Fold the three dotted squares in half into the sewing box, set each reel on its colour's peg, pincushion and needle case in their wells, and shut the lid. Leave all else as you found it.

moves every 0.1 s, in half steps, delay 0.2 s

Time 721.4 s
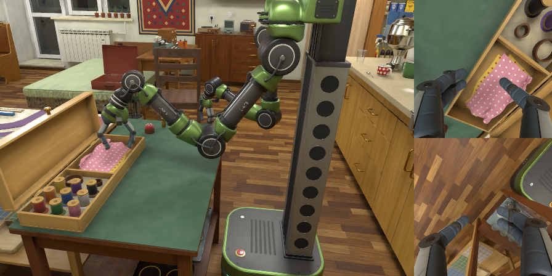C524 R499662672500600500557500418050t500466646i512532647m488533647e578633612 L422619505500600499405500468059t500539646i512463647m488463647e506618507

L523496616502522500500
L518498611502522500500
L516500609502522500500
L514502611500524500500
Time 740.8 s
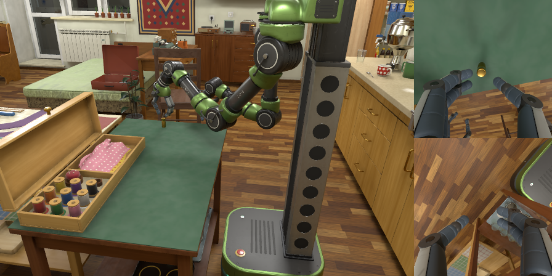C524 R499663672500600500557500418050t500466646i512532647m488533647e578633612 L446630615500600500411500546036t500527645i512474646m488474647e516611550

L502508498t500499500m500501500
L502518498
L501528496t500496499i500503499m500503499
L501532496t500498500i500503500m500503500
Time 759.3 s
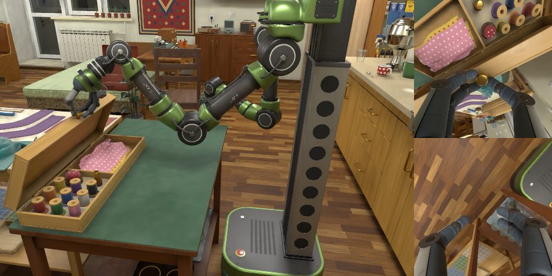C524 R499662672500600500557501418050t500466646i512532647m488533647e578633612 L397587491454589505439473425011t500514644i512482646m488489645e493607504

L546526496504502518500
L542526497504500516500
L538526497502500516500
L534526498502500514500
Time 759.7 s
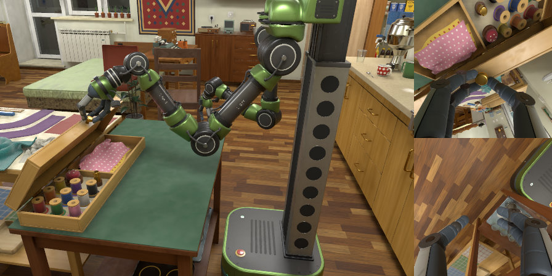C524 R499662672500600500557501418050t500466646i512532647m488533647e578633612 L405590490444583507442468425011t500514644i512483646m488490645e504617503

L530524498502500514500
L526522499502500512500
L522520499501500510500
L514514500
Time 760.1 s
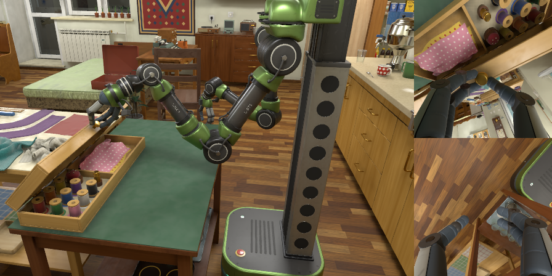C524 R499662672500600500557501418050t500466646i512532647m488533647e578633612 L411594490437577508446464424011t500514644i512483646m488490645e514623503

hold
hold
hold
L504506501500502502500
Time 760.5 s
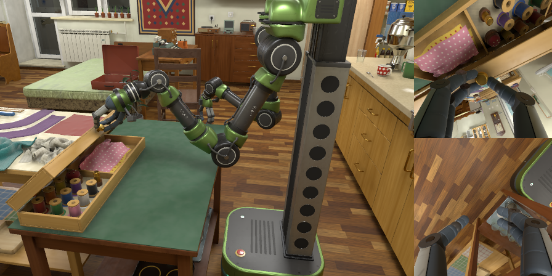C524 R499662672500600500557501418050t500466646i512532647m488533647e578633612 L413596489434575508447462424011t500514644i512483646m488490645e517625503

L510512501501502506500
L514518500501500508500
L516520500501500508500
L518524500501500510500
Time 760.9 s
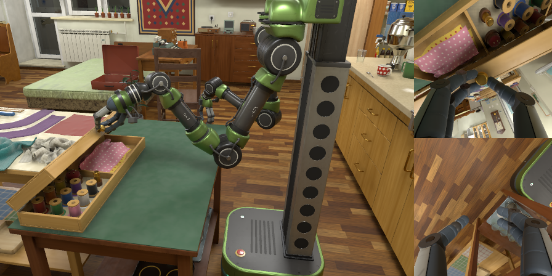C524 R499662672500600500557501418050t500466646i512532647m488533647e578633612 L415598489432573509448461424011t500514644i512483646m488490645e521626503

L518528500502500512500
L520530499502500512500i500517493m500508497
L520534499502500512500
L520536499504502514500
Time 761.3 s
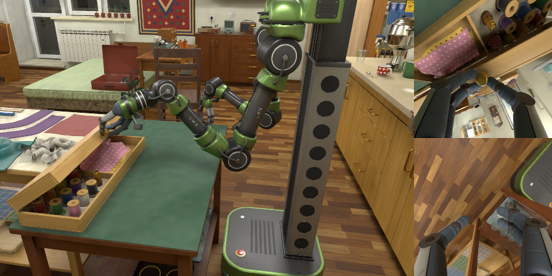C524 R499662672500600500557501418050t500466646i512532647m488533647e578633612 L418601489427568509451458424011t500514644i512483646m488490645e530629503

L520538499504502514500
L520540499502500516500
L520542501502500516500
L518544502502500516500
